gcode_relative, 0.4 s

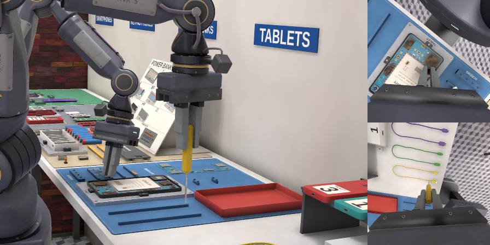R 348 -402 1075, 0 0 -100, -96 -27 0, 15. L 351 71 897, -22 -14 -97, -55 84 0, 7. Base. Camera -86 -1355 1301, 40 90 -18, 92 -40 4

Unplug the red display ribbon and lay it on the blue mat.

T1 G91 G1 X0.0 Y0.0 Z0.0 A0.0 B0.0 C0.0 S0.0
T2 G91 G1 X29.2 Y42.3 Z0.5 A0.0 B-0.2 C25.8 S0.0
